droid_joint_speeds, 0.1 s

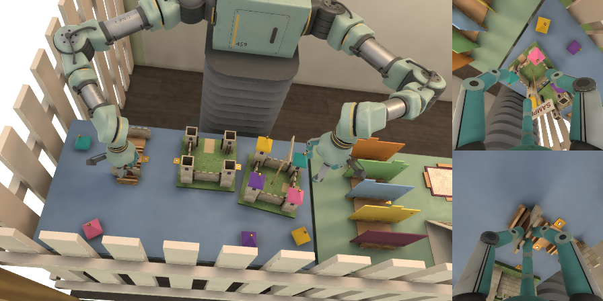R joints 74 64 -89 101 -128 94 7, 455 -389 63, 0 0 -100, -100 -5 0, 15, tips 0 -16 146, 14 8 147, -13 7 147. L joints 100 38 -85 98 -124 125 -6, 505 197 288, 0 0 -100, 92 -39 0, 68, tips 0 42 147, 36 -21 147, -36 -21 147. Torso joints 391. Base. Camera 952 -149 1129, -49 8 -87, -4 99 11

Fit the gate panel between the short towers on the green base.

[0.00, 0.00, 0.00, 0.00, 0.00, 0.00, 0.00, 0.96, 0.000, 0.013, 0.000, -0.011, -0.011, 0.000, 0.018, -0.012, 0.001, 0.00, 0.00, 0.00, 0.00, 0.00, 0.00, 0.00, 0.52, 0.000, 0.000, 0.000, 0.000, 0.000, 0.000, 0.000, 0.000, 0.000, 0.000, 0.000, 0.000, 0.00]
